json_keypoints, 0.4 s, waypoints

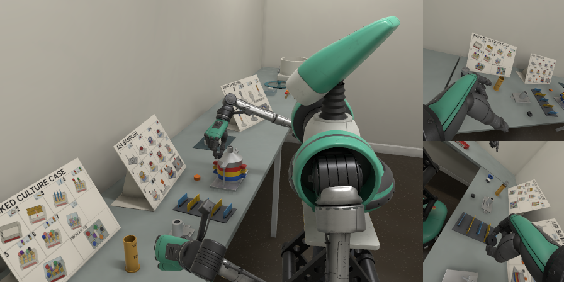R 388 -376 200, 0 1 -100, 40 92 1, 11, tips 16 29 124, 15 65 125, 6 44 62, -10 42 56, -22 42 51. L 377 284 242, 0 -82 -57, -100 1 -1, 68, tips 15 9 124, 15 -103 125, 6 -44 74, -10 -40 66, -21 -39 60. Base. Camera 155 1067 828, 17 -92 -36, -98 -17 -1
{"right": {"points": [387.7, -376.8, 319.7, 381.6, -389.6, 199.6, 393.9, -361.6, 199.9], "thumb": [15.5, 29.2, 123.6], "index": [15.2, 65.2, 125.1], "middle": [6.3, 44.5, 62.5], "ring": [-10.4, 42.0, 56.0], "little": [-22.0, 42.1, 50.9]}, "left": {"points": [377.8, 382.8, 310.0, 333.4, 284.5, 241.5, 421.3, 283.7, 242.1], "thumb": [15.0, 9.5, 123.8], "index": [14.6, -103.0, 124.5], "middle": [6.2, -43.8, 73.9], "ring": [-10.1, -40.0, 65.9], "little": [-21.2, -38.9, 59.6]}, "base": [0.0, 0.0, 0.000]}

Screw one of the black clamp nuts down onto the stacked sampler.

{"right": {"points": [380.5, -442.6, 311.8, 379.3, -451.7, 191.7, 382.1, -431.9, 191.9], "thumb": [16.4, 41.4, 120.2], "index": [17.6, 53.0, 121.4], "middle": [6.3, 44.5, 62.4], "ring": [-10.5, 41.9, 56.5], "little": [-21.6, 42.1, 50.7]}, "left": {"points": [378.0, 383.0, 309.9, 333.8, 284.7, 241.3, 421.3, 283.9, 241.9], "thumb": [14.9, 9.6, 124.1], "index": [14.6, -103.0, 124.6], "middle": [6.2, -43.5, 73.5], "ring": [-10.2, -40.1, 65.7], "little": [-21.5, -38.7, 59.7]}}
